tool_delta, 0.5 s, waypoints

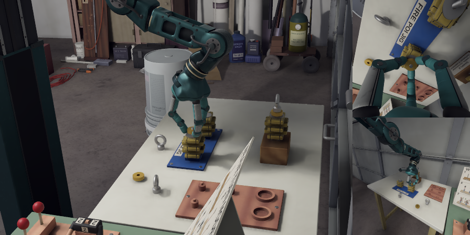R 14 555 1138, 0 100 0, 97 0 -24, 23, tips 0 -20 152, 16 9 152, -18 10 152. Base. Camera 647, -2 42 91, 100 5 0

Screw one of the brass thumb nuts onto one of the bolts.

R499500501500500627485t500509496i487495494m514494494 B500500500
